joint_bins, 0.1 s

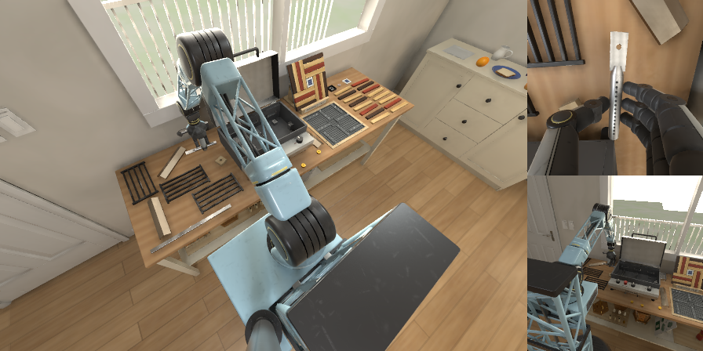R joints 5 58 6 85 -7 40 14, 814 -13 74, -3 1 -100, 98 -17 -3, 18, tips 0 -21 174, 30 20 178, 0 21 177, -30 20 177. Torso joints 597. Base. Camera -5 162 954, 42 -32 -85, -60 -80 0

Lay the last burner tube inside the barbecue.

128 128 128 128 128 128 128 6 128 128 128 128 128 128 128 128 128 128 128 128 128 128 128 128
